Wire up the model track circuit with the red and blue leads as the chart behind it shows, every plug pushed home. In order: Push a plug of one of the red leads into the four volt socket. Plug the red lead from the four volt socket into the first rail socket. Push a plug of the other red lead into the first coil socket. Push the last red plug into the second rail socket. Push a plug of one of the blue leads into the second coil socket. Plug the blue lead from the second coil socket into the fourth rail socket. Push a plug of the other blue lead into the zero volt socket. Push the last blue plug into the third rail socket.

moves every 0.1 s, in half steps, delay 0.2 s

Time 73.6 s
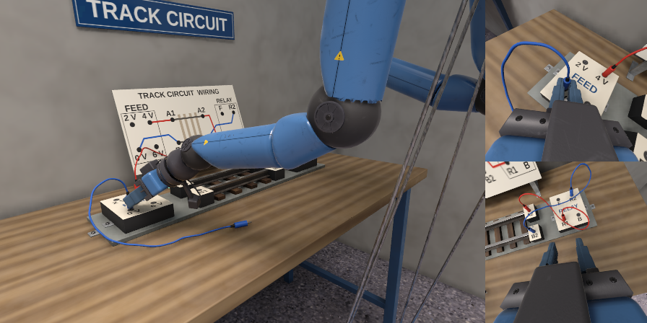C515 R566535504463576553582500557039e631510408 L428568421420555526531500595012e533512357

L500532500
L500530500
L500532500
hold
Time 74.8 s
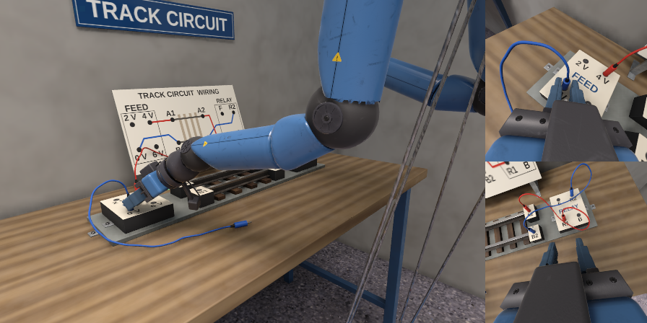C515 R565536504463576553582500557039e631511409 L428569421421556525531500595033e533512358

hold
hold
L513486496
L532466489501498498500
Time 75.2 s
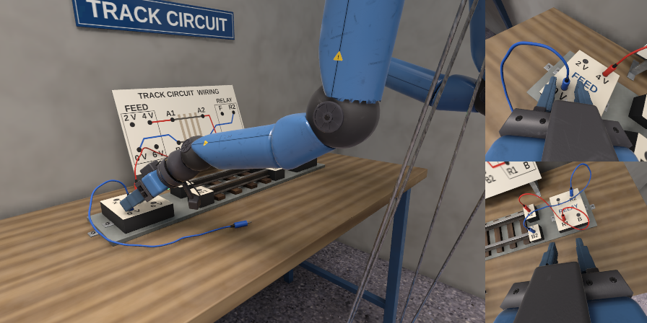C515 R565536504463576553582500557039e631510409 L428569421421556525531500595038e533512358

L547438486504494491500
L558420487510488485500
L585434491515482474500
L609458496518480464500
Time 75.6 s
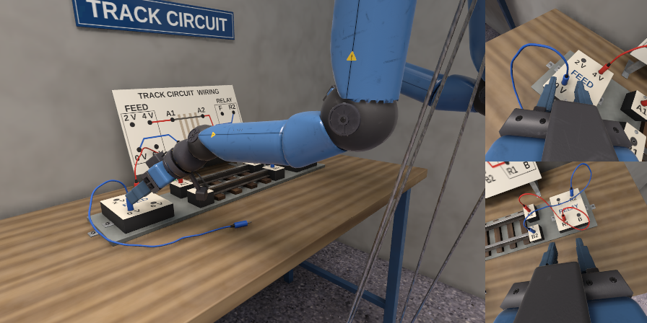C515 R565536504463576553582500557039e631510409 L436559419423559524527496596038e541513351

L623480499517480457500
L629494502515480452500
L629498502512482445500
L630498500508484444540
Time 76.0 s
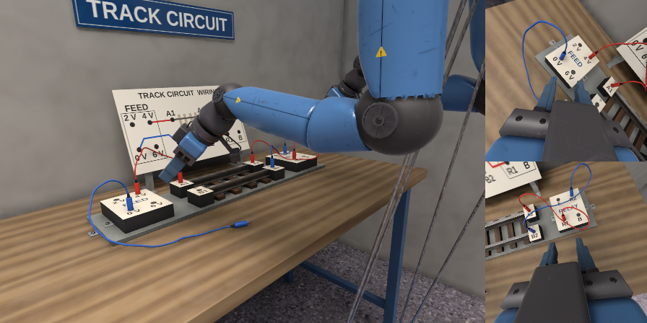C515 R565536504463576553582500557039e631510409 L460550418439576522509479597038e548512343

L630500500502490443540
L632500499497496443540
L630500500494500450540
L626500498490504457540
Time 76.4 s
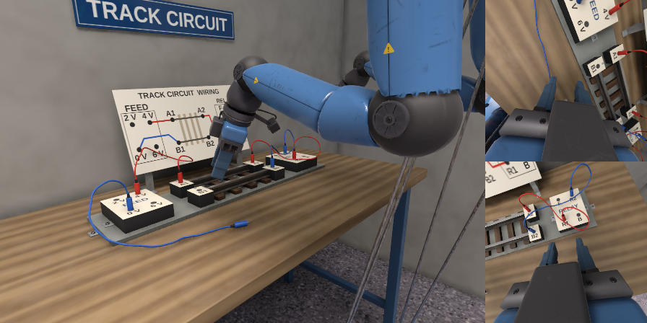C515 R565536504463576553582500557039e631510409 L489550418473594521490475596039e548511340

L608498498488506465533
L586500498490506475500
L558500500494504486500
L536500500497502492500
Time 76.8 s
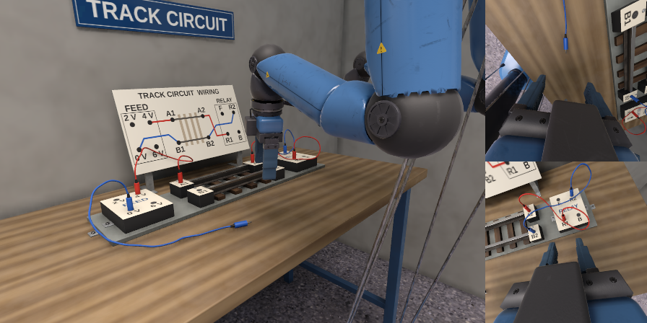C515 R565536504463576553582500557039e631510409 L515549418501599515487485598085e546511338

L518500500
hold
L502500501
hold
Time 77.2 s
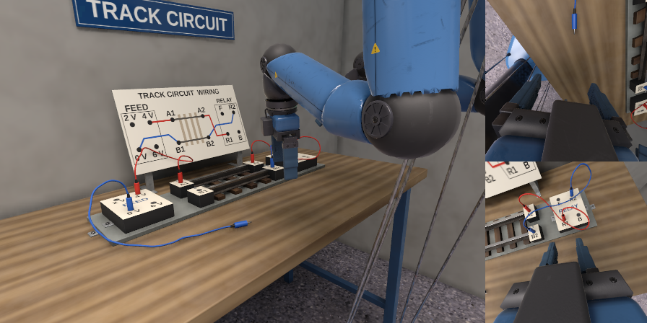C515 R565536504463576553582500557039e631510409 L522549417506599513487488598094e546511337

hold
hold
L487510500496500494460
L471522499495498488460
L460532500492496480460
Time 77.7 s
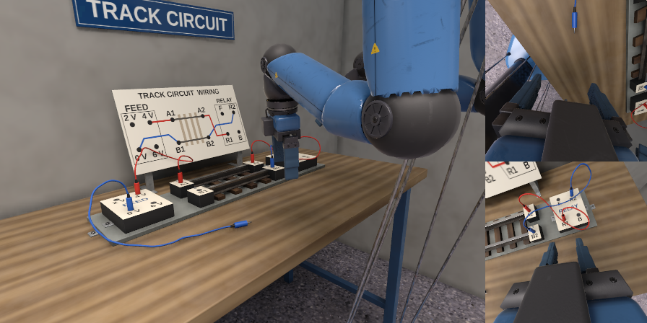C515 R565536504463576553582500557039e631510409 L521550418507599513487488599094e546511338

L451540500491496473460
L445544499493494465467
L442546500496490458500
L439546501503484454500
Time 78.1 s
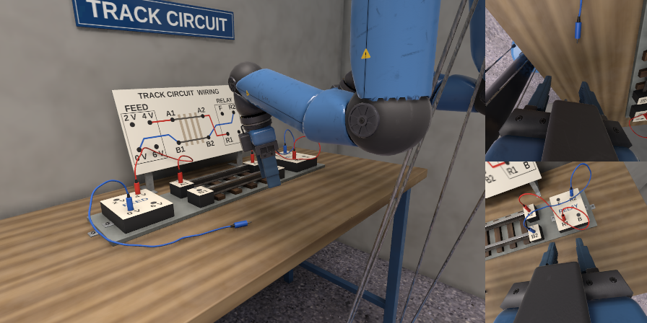C515 R565536504463576553582500557039e631510408 L510559418528596507483498598054e541513350

L442546500507480454500
L448552501511480461500
L457558501513482470500
L475558501508488484500
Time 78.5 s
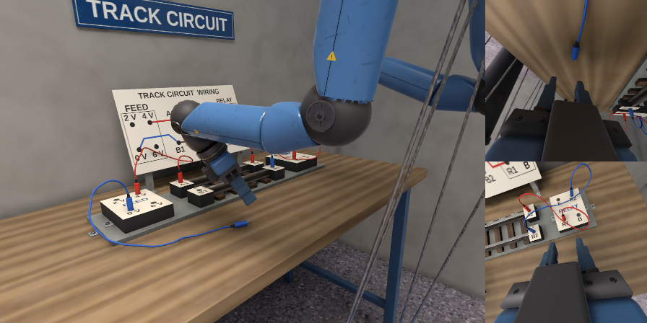C515 R565536504463576553582500557039e631510408 L497570418557580517469501595038e527511361

L493552501503494495500
L500540500
L502526501500500500462
L502514501
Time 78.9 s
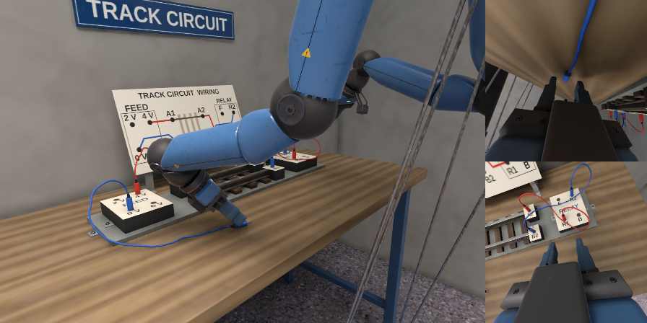C515 R565536504463576553582500557039e631510408 L494581418563574524464500593038e520509364

hold
hold
hold
hold
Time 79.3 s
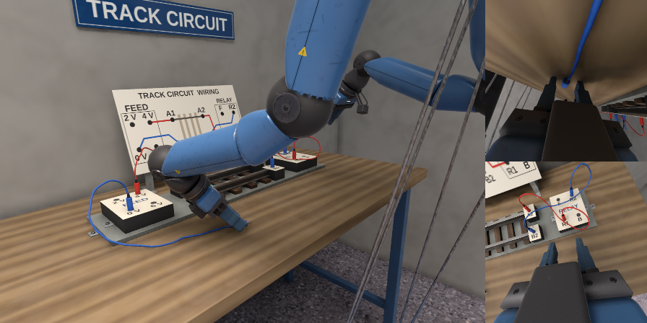C515 R565536504463576553582500557039e631510409 L494583418563574524464500593024e520509365

hold
hold
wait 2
L500480500500500504500
L498456504502504510500
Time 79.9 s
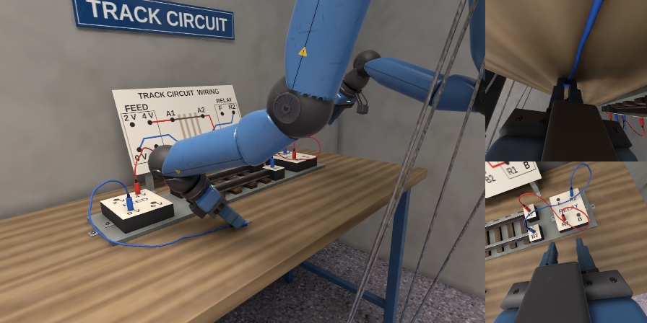C515 R565536504463576553582500557039e631510409 L494583418563574524464500593012e520509365

L494436513505512525500
L485420521508518542500
L479416530513526555500
L474420534515532563500
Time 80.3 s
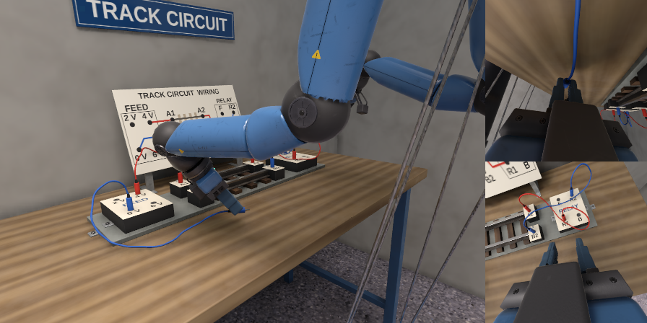C515 R565536504463576553582500557039e631510409 L492572420552582523470493595012e525511362

L471426537514536565500
L468434538513538567500
L467440539513540567500
L463444542514540565500
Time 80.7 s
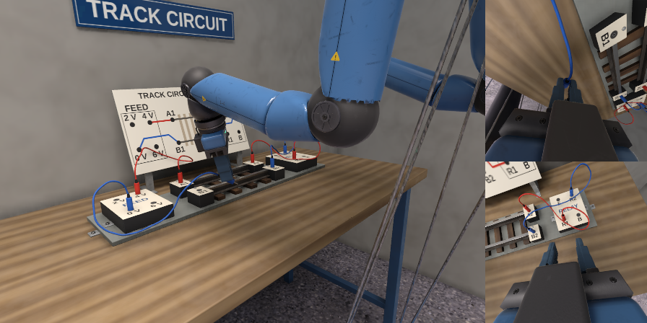C515 R565536504463576553582500557039e631510409 L486553429508597525508475596012e535512357

L458452548514540565500
L453466555514540565500
L446496563513540564500
L445528564512540562500
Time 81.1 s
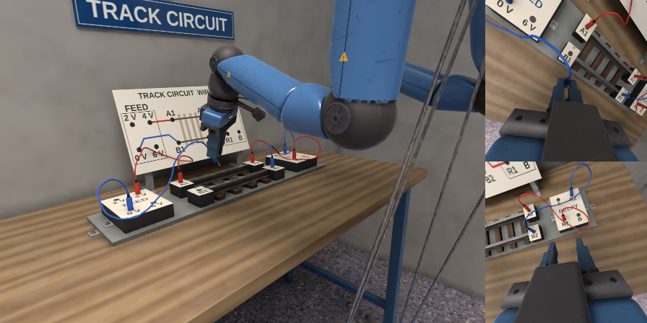C515 R565536504463576553582500557039e631510409 L476543440470588538549480585012e538512354

L458554548511532550500
L472568529509522536500
L486562515505512521500
L495548506
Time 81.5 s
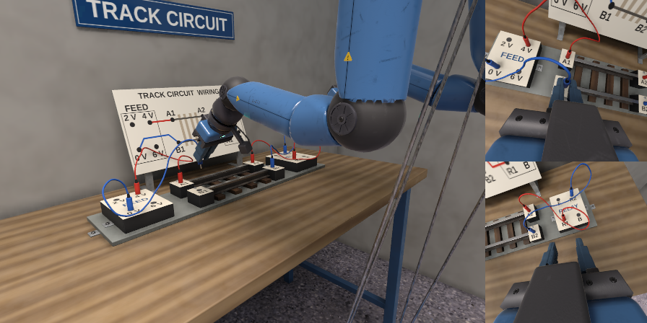C515 R565536504463576553582500557039e631510409 L467552451451569554573498569012e540513352

L497532501
L498520499
L500512500
hold
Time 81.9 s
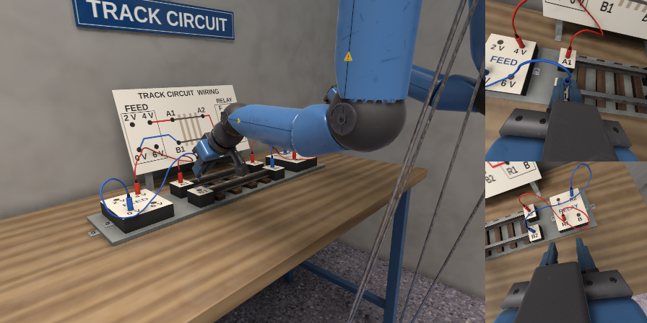C515 R565536504463576553582500557039e631510409 L466560452450567555574500567012e539513353

L500502500
hold
hold
hold
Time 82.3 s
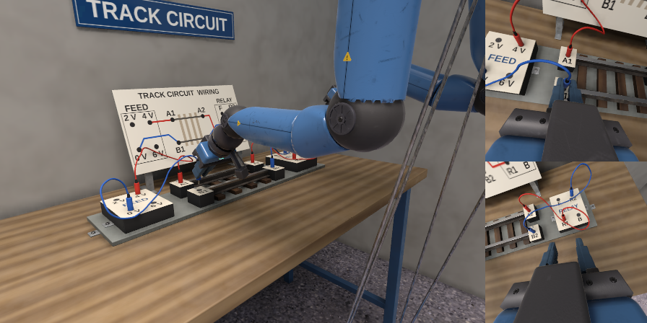C515 R565536504463576553582500557039e631510409 L466561452450567555574500568012e539513353

L501502498
L499508497
L499518497
L500524500
L499520502
L498512504
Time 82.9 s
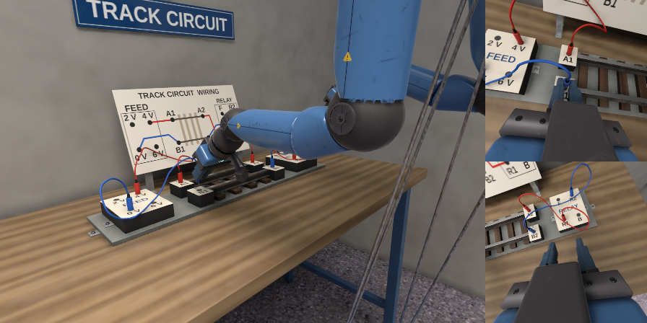C515 R565536504463576553582500557039e631510409 L466564451450567555574500568012e539513353

L499512502
L500514500
L500518500
L500522500
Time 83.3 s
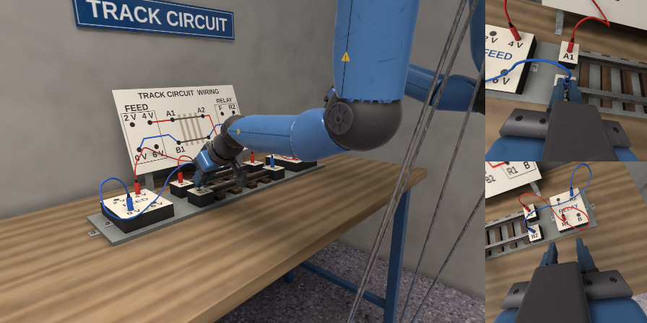C515 R566535504463576553582500557039e631510409 L466566452450567555574500568012e539512354

L500524500
L500530500
L500534500
L501534498
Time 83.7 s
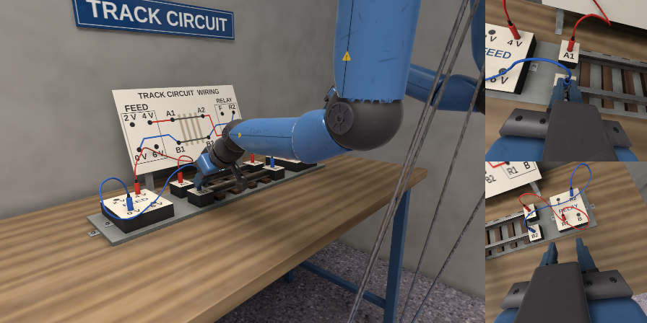C515 R566535503463576553582500557039e631510408 L466568452449565556574500568012e539512354

hold
hold
hold
L501516498
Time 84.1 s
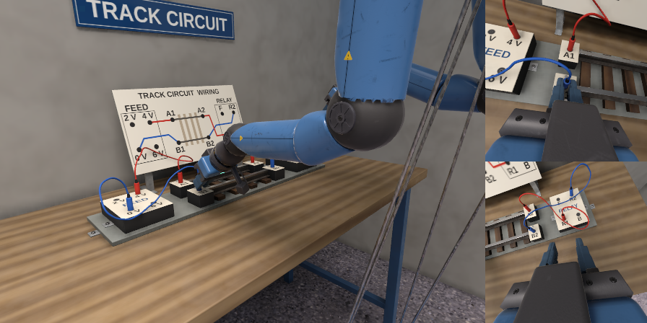C515 R566535503463576553582500557039e631510408 L466569452448563557574500568012e539512354

L501500498493500492526
L500496500
L500496500
hold
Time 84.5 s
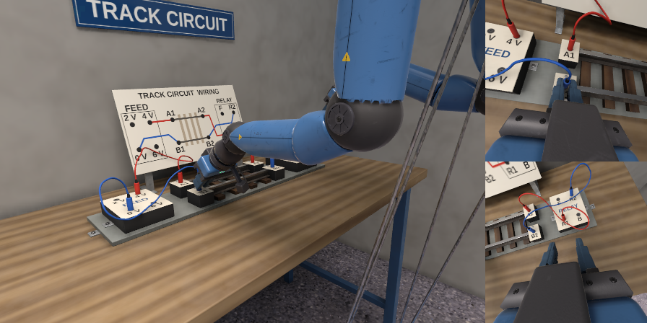C515 R565536504463576553582500557039e631511409 L466569452450566555574499568012e539513354

hold
hold
hold
hold
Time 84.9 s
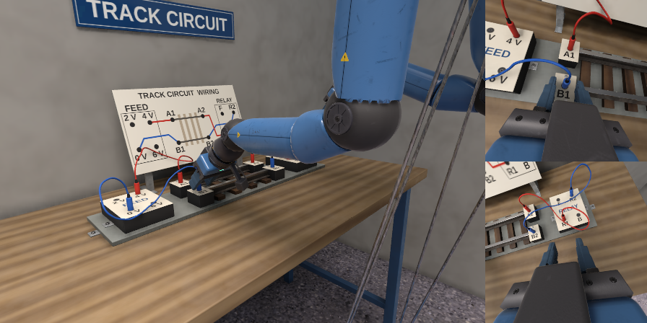C515 R566535504463576553582500557039e631511409 L466568452450567555574499568038e539513354

hold
L510482489
L521460477
L529434463496498498500
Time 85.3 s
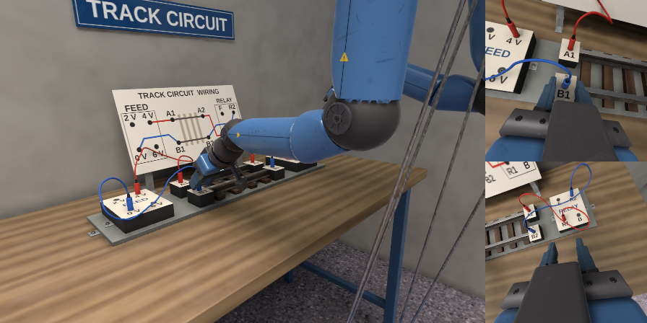C515 R565536504463576553582500557039e631510409 L466568452450567555574499568038e539513353

L527416451496494496500
L510416427494490495500
L490426403491488491500
L479436394491488491500
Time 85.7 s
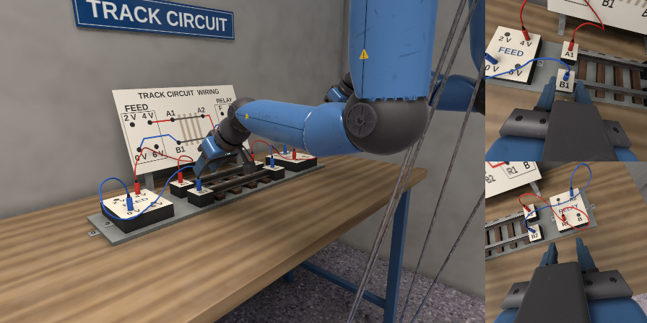C515 R565536504463576553582500557039e631510408 L471552442450569552572499570038e546512343

L477446394490488493500
L481458412492490494500
L486470435
L490484466498498499500
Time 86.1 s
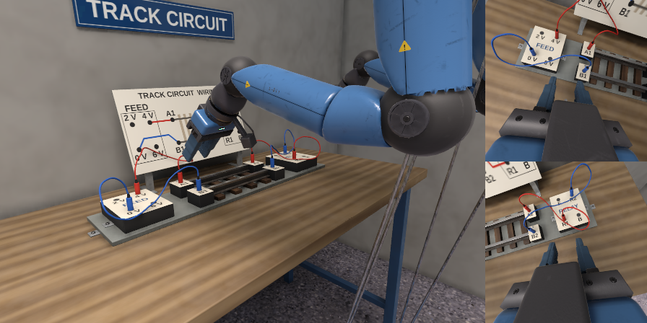C515 R565536504463576553582500557039e631510409 L468539419451576543565500576038e553511339

L496496489
hold
hold
L500500500
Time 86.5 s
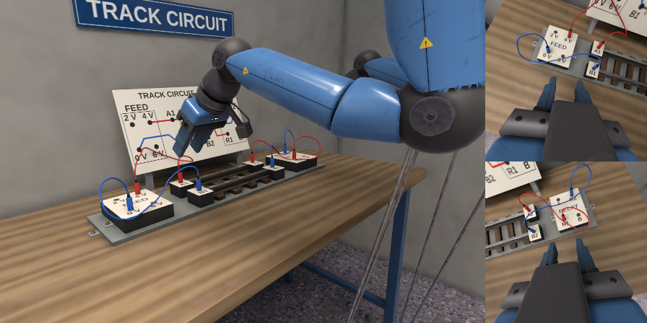C515 R565536504463576553582500557039e631510409 L466536413451577541564500576038e555511340

hold
hold
hold
hold
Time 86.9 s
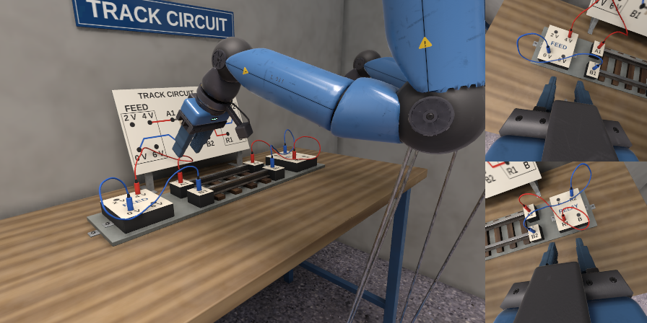C515 R565536504463576553582500557039e631510409 L466536413451577541564500577038e555511340

hold
hold
hold
hold
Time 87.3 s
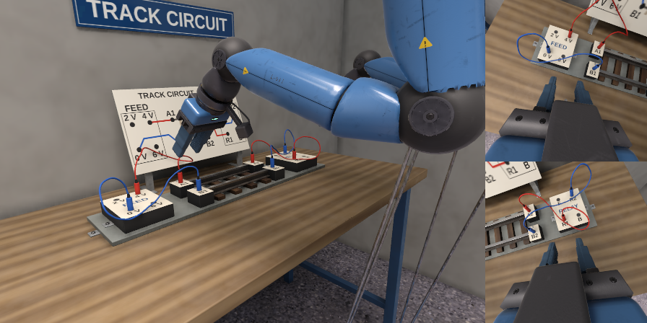C515 R565536504463576553582500557039e631510409 L466536413451577541564500577038e555511340

done
